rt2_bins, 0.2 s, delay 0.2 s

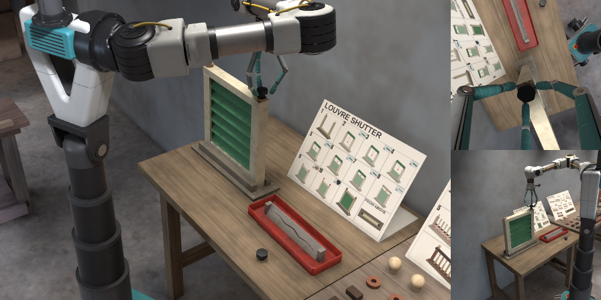R 509 -272 384, 0 0 -100, -26 97 0, 43, tips 0 -28 199, 24 14 199, -24 14 199. Base. Camera -870 -965 1206, 71 42 -56, 52 -86 0

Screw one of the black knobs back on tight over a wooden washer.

0 128 128 128 128 128 213 192 128 128 128 128 128 128 128 128 128 128 128 128
